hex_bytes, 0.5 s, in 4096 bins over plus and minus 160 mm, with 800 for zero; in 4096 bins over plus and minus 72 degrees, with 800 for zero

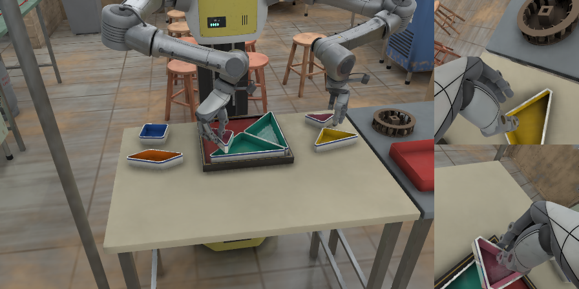R -28 639 974, 11 99 5, -88 12 -46, 0, tips 17 40 134, 26 55 135, 6 56 135, -11 47 60. L 380 676 1114, -13 95 -27, -42 -30 -86, 32, tips 15 -26 134, 25 -75 136, 7 -75 135, -11 -43 71. Base. Camera 746, -2 56 83, 100 4 0

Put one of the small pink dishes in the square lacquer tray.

5B78DC8477FD83C9F6FFF8008008007FF7F37F980680880C8008008007FC801801800800800AE9800800800800800800800800800800800800800800800
